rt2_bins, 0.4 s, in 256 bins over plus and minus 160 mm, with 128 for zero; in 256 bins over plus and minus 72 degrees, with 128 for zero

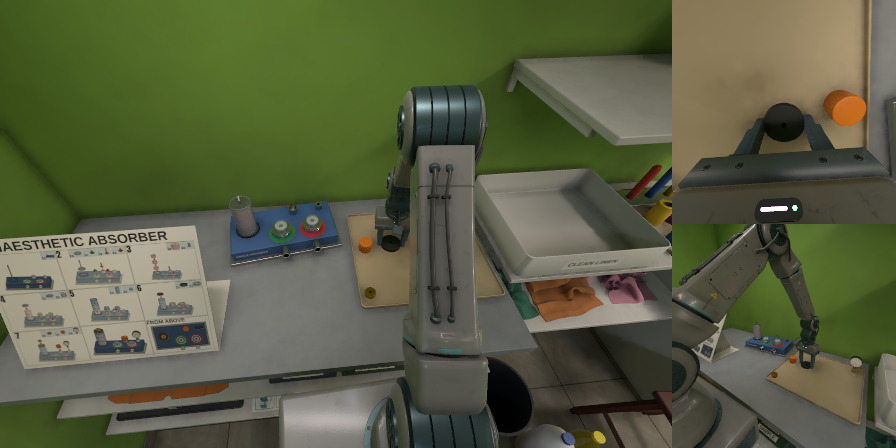R 556 -107 18, 0 1 -100, 23 97 1, 56. Base. Camera 2 138 723, 67 -10 -73, -15 -99 0

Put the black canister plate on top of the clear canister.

0 128 131 144 128 128 128 148 128 128 128
